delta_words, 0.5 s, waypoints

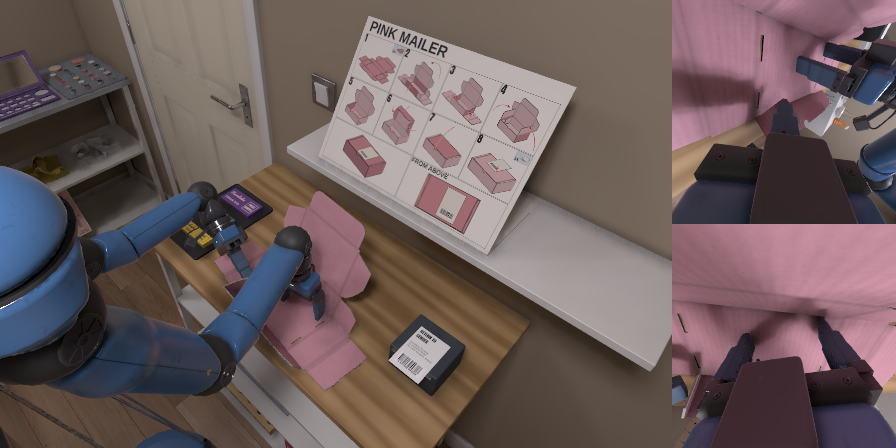R -87 943 695, 3 100 3, 84 0 -55, 93. L -223 905 756, 49 64 -59, 41 -77 -49, 0. Base. Camera 1808, 0 70 72, 100 0 0

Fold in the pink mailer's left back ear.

R left 1 down 17 near 2 tipnear 1 tipright 2 open 1 L left 11 down 17 away 105 ccw 16 open 1 B500500500
